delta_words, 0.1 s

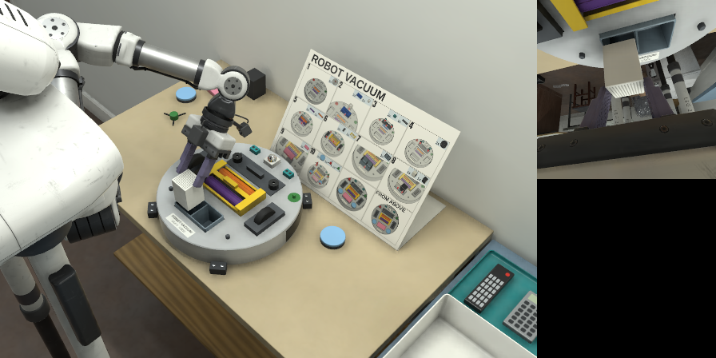R -173 956 940, -44 79 -42, 70 1 -72, 47. Base. Camera 1906, 0 72 70, 100 0 0

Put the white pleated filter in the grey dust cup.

R right 1 down 3 tipaway 0 close 11 B500500500
